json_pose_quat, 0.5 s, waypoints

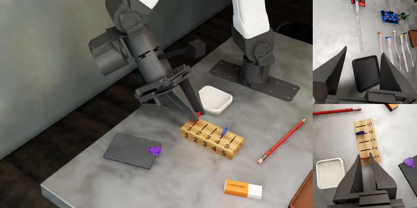R 285 -327 748, 9 64 -76, 100 -7 6, 21. L 318 373 813, 55 -52 -65, -41 -85 33, 75. Camera 870 -51 1275, -66 -42 -62, -55 84 2
{"right": {"position": [0.285, -0.327, 0.748], "rotation": [0.213, -0.680, -0.648, -0.270], "gripper": 0.021}, "left": {"position": [0.318, 0.373, 0.813], "rotation": [0.235, 0.898, -0.138, 0.345], "gripper": 0.075}}

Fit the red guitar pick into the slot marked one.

{"right": {"position": [0.285, -0.327, 0.746], "rotation": [0.214, -0.680, -0.648, -0.270], "gripper": 0.019}}
